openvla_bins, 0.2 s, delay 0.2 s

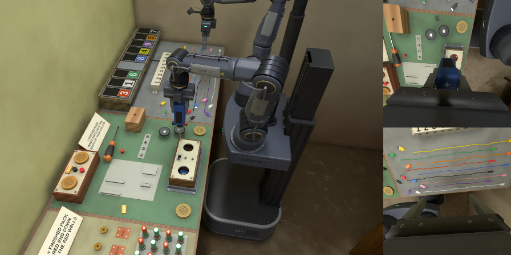R 74 -447 1531, -1 69 72, 17 -71 68, 110. L -46 -70 1170, -1 70 72, 99 12 -10, 42. Base. Camera 1890, 2 -69 -72

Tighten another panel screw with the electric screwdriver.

128 128 128 128 128 128 255 129 128 131 128 128 128 74 128 128 128
